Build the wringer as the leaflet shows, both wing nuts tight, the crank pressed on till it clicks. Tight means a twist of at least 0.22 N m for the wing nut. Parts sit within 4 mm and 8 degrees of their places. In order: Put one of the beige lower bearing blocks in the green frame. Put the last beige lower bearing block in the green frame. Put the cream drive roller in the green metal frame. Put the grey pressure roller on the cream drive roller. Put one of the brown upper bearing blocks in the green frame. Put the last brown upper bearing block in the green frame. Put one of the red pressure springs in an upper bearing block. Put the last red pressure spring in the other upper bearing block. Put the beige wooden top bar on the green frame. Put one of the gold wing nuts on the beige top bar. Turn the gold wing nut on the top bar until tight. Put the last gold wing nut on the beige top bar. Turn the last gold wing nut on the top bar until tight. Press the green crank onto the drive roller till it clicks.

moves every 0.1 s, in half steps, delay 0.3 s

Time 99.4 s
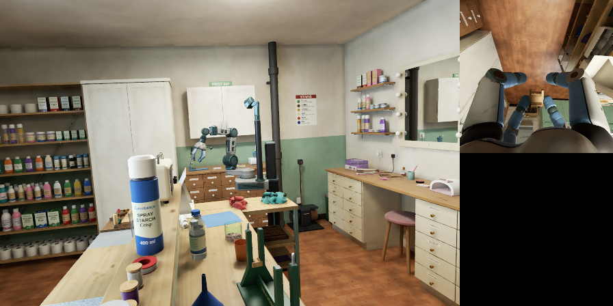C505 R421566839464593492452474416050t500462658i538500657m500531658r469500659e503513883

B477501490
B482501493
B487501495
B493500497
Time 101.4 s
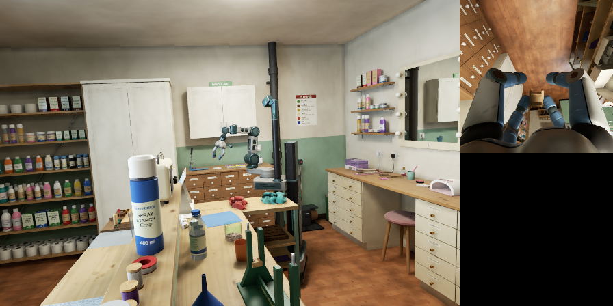C505 R465566860463593501433474430050t500462658i538500657m500531658r469500659e556513882

B445502453
B443502451
B440503447
B437503444
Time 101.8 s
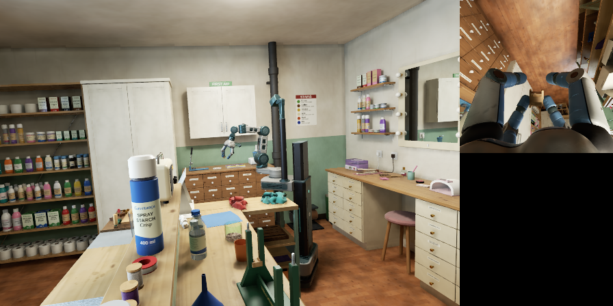C505 R488566868464593506424474440050t500462658i538500657m500531658r469500659e580513878

B435503443
R500500500 B433503442
B432504439
B430504437
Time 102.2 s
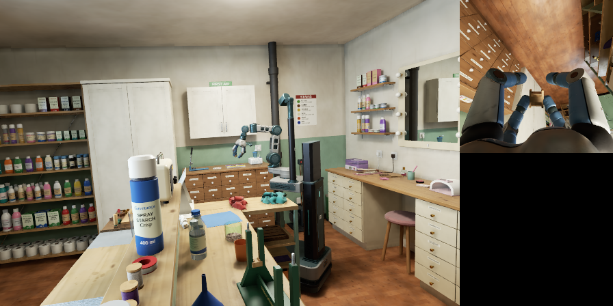C505 R515566874465593512416474453050t500462658i538500657m500531658r469500659e608513869

B428504437
B427504436
B427505434
B426505434
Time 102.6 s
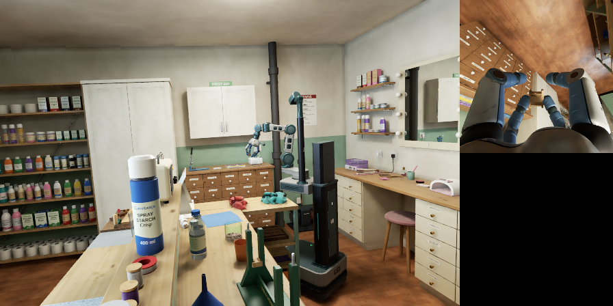C505 R548567875468593518408474469050t500462658i538500657m500531658r469500659e638513853

B425505435
B425505435
B425505434
B425505435
